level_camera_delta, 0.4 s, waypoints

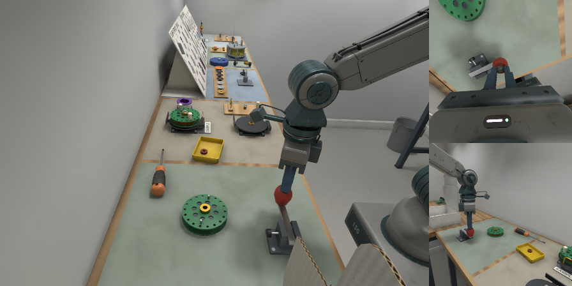R 179 385 441, 1 100 0, 35 0 94, 17. Camera 1348, 3 55 84, 100 -6 0

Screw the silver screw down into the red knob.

R499500500500486500500
